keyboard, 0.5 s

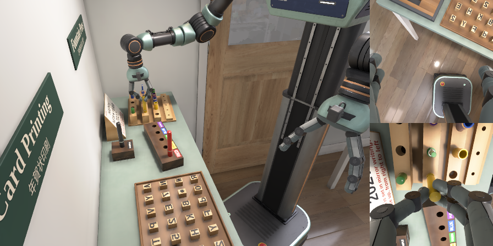R -185 501 935, 8 100 3, 95 -9 29, 3, tips 0 -10 144, 12 10 146, -12 10 146. L 279 356 373, -30 93 -22, -60 0 80, 126, tips 0 75 145, 12 -74 147, -12 -74 147. Base. Camera 625, 0 56 83, 100 0 0

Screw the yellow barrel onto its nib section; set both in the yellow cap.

R> f4 w1 x3
